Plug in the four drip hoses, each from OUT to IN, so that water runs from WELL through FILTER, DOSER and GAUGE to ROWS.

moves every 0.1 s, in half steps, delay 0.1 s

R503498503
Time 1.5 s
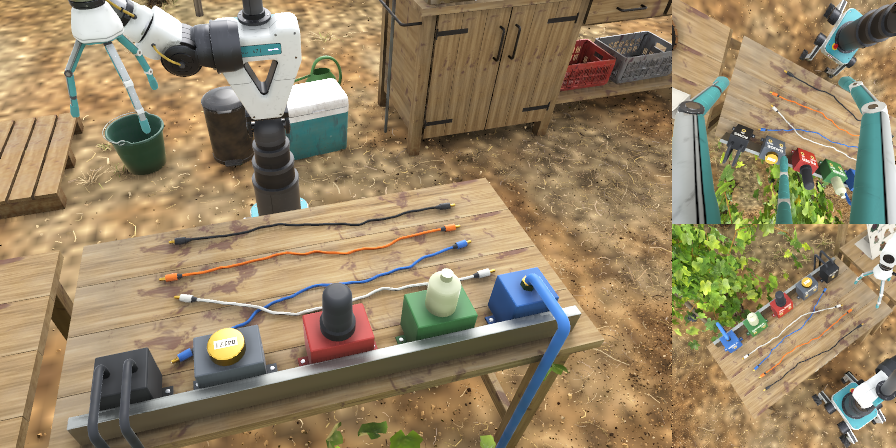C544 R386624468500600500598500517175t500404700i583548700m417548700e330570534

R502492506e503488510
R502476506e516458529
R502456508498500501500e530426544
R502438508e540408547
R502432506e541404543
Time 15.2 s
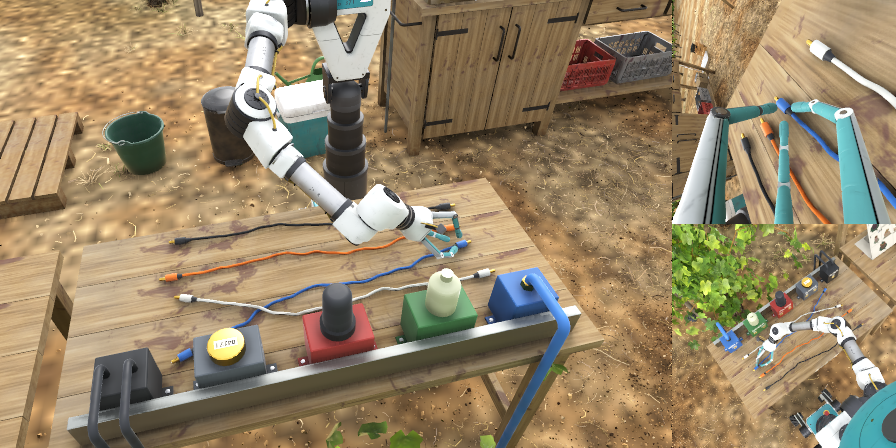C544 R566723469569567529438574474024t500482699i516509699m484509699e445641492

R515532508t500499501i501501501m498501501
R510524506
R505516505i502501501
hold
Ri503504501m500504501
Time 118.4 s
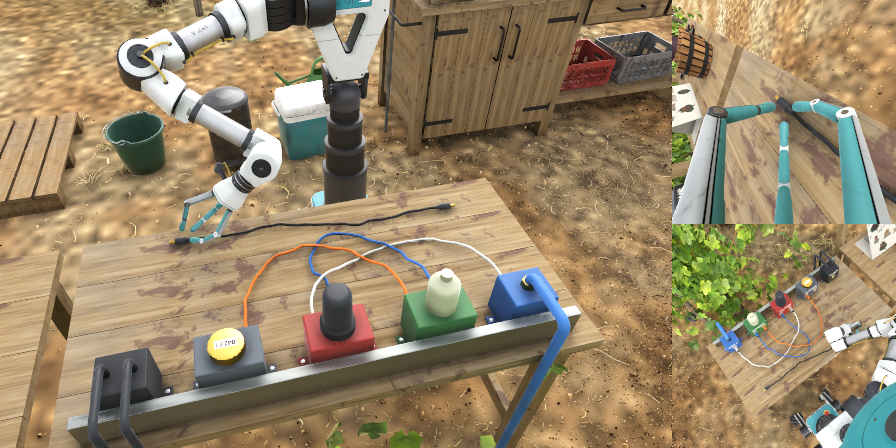C544 R396722478427567487566574512030t500479699i518511700m482511700e378628524

R487530499498502501500t500505499i494496498m507496498
R484538500t500502500i498499500m502499500
R485534500t500502500i498499500m502498500
R492522500t500505499i493496498m507496498
R496516501t500501500i500500501m499501500
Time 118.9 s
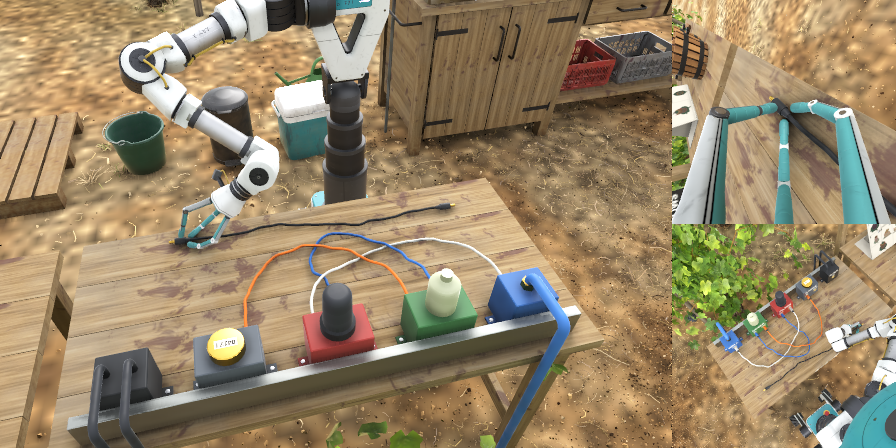C544 R393728478427567487566574511021t500482699i515507699m486507699e379630524

Rt500499501i503503502m496504501
Ri505506502m493506502
Rt500499500i503505502m501502502
hold
Ri502505502m501501502
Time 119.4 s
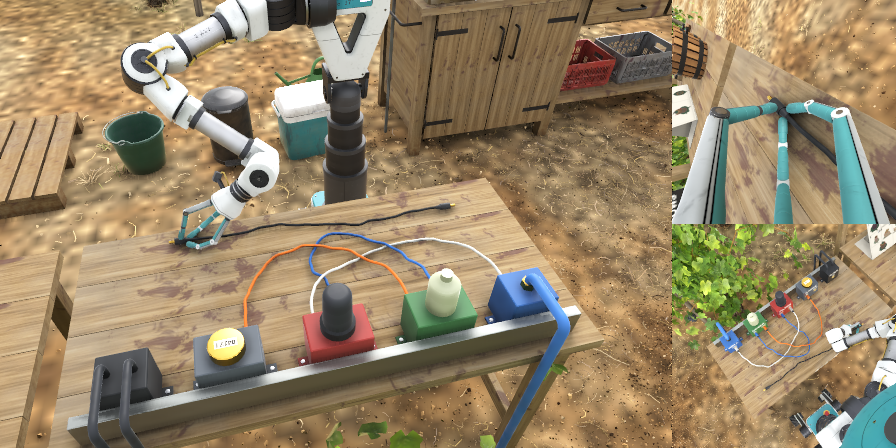C544 R393729477427567487566575510016t500481699i512504698m489504698e379630524

Ri502505502m503501501
Rm503501501
Rt500503499i497502500m504501499
Rt500508498i492500498m508499497
Rt500508498i491499498m509498497
Rt500508498
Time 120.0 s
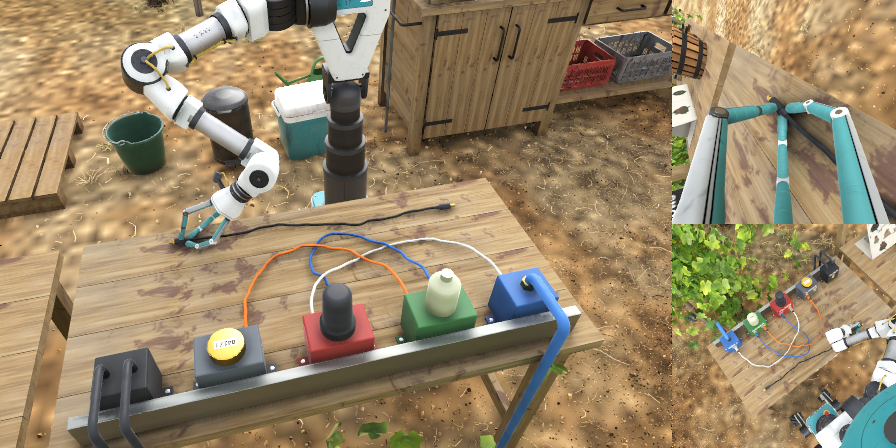C544 R393729477427567487566575511013t500481699i511503697m492502698e379630524

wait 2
R499498502
R499492502
R499474502
R501460504500500500500
R501460504t500503499i491495497m509495496
Rm510495496
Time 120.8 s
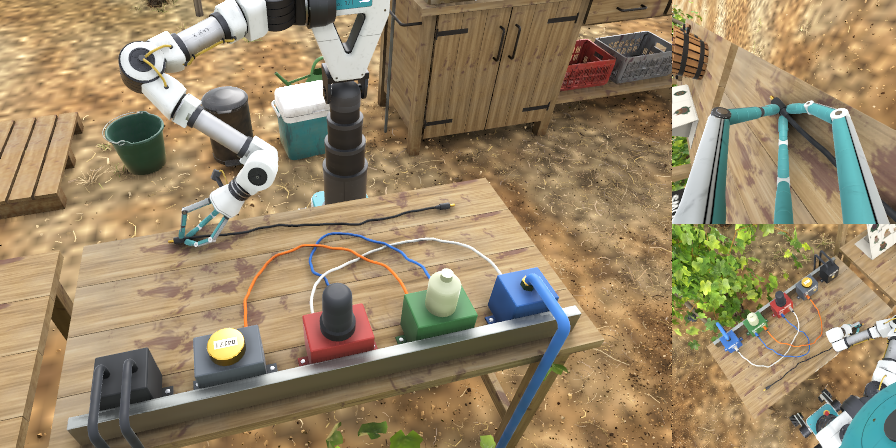C544 R393726477427567487566574511011t500485698i511505698m492503699e378629525

hold
Ri491496497m510496496
Rm510497496
hold
R502490499500496500500
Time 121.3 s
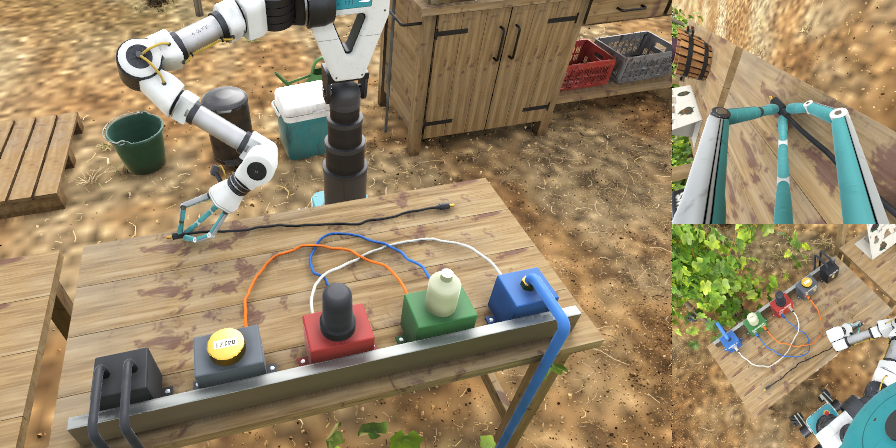C544 R393724478427567487566574511011t500485698i511504698m492503698e377628526

R500478494499490498500
R496464486501478496500i490496496
R491454475502466493500t500502500
R487452466504458491500
R484454457505454488500t500506499i491498498m509496497
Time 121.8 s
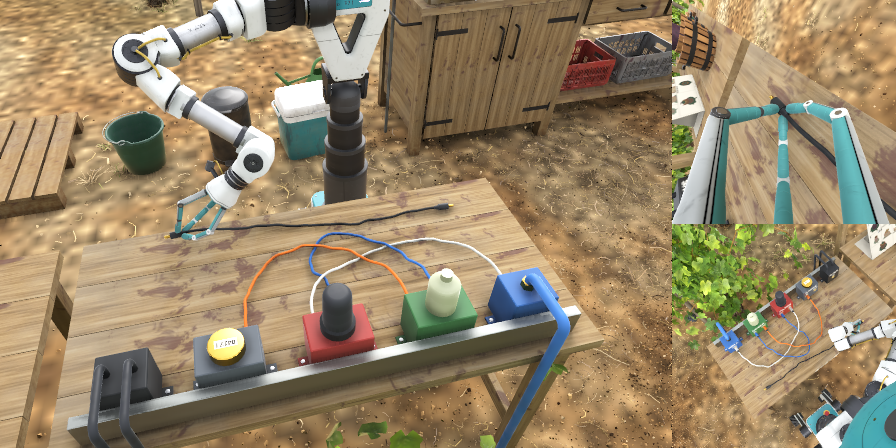C544 R392719475430568480566573518011t500484698i511504698m492503698e374626530

R484458448505452488500
R482460443505450488500i491497497m510496496
R483464438506450490500
R482468434506450490500
R482474432504450493500i491496497
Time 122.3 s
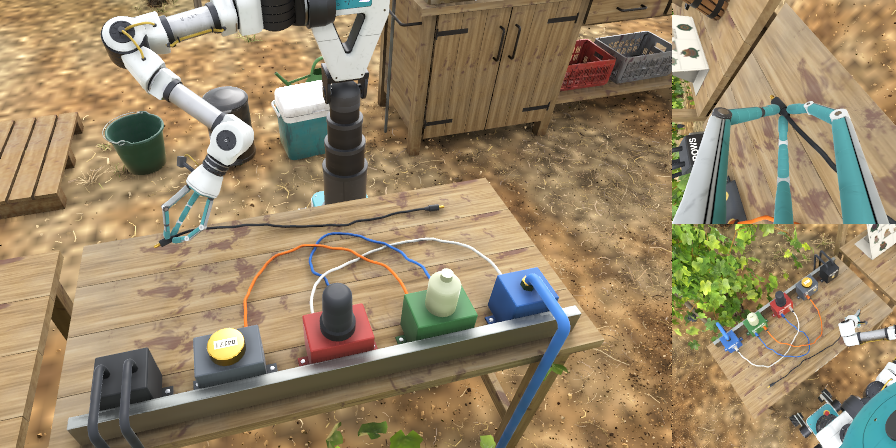C544 R390712463446575462562566543011t500486698i511505699m491503699e365622544

R481478429503450495500
R480482427501448498500
R482486424500448500500
R481492422498450501500
R483496420494450502500
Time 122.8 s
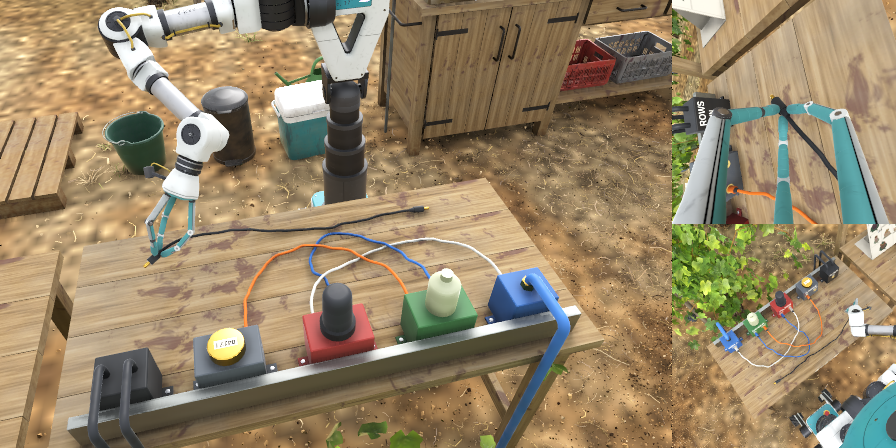C544 R387708447464578449544562564011t500486698i511505699m491503699e361621553

R483502420492450502500
R482506418488450503500
R484508417486450504500
R486512417485452504500
R485518415482452503500
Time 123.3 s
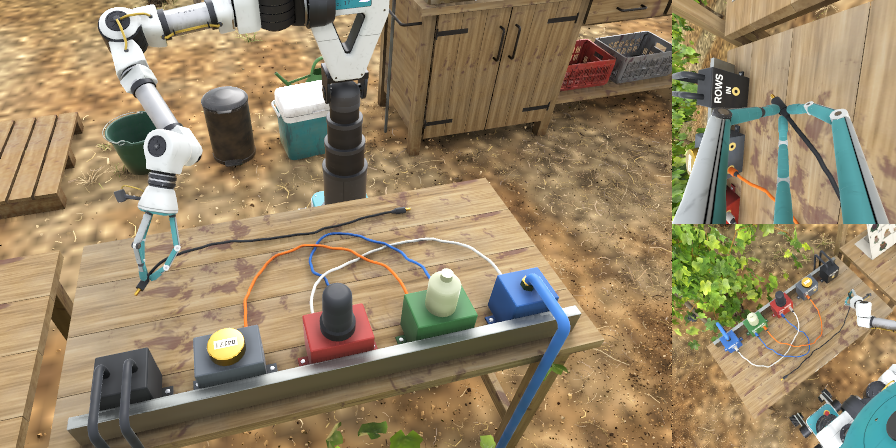C544 R384709428484575436519566572011t500486698i511505699m491503699e362621553

R487522412480452501500e518504452
R488522418482456501500e525512446
R493518429484462500500e525518448
R499516442487468499500
R499518449489472499500
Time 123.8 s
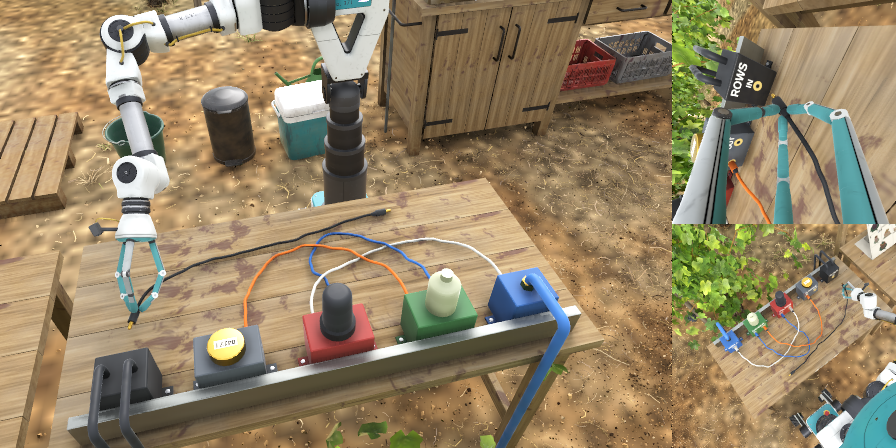C544 R383713409505566425495575566011t500486698i510505699m491503699e365623544

R500520446491476498500
R501522442491480498500
R504520445493486498500i492494497m511497496
R506514455
R507506471
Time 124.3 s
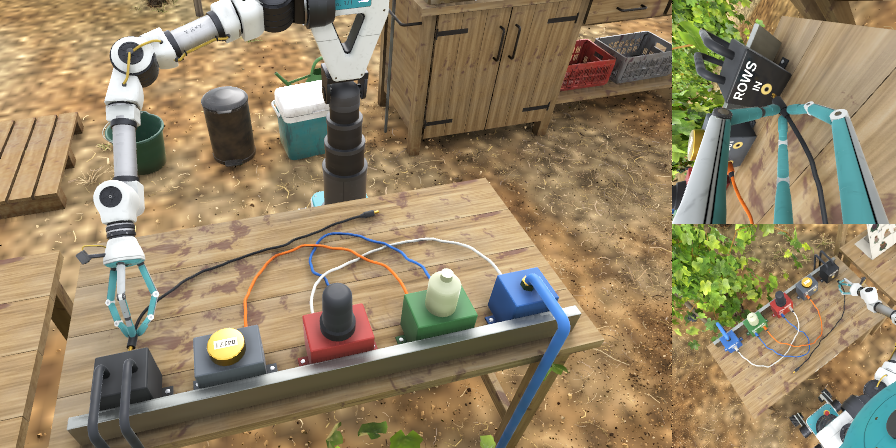C544 R384718397519561423485579559010t500486698i510505699m491503699e371633536

hold
R503496497498500501500
hold
hold
hold
